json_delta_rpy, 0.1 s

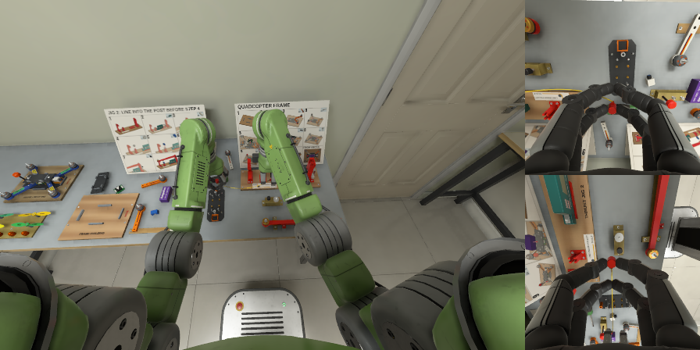R 515 -35 163, 0 0 -100, -100 0 0, 9, tips 18 -14 146, 18 11 146, -18 4 146, -18 -7 146. L 512 161 143, 0 0 -100, -1 100 0, 0, tips 18 8 146, 18 -5 146, -18 -13 146, -18 14 146. Base. Head -2 54. Camera 106 -4 747, 59 -2 -81, -3 -100 0

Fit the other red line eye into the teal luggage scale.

{"right": {"grip": 0.00}, "base": {"forward": -3.2, "left": -14.3, "turn_left": 0.0}}
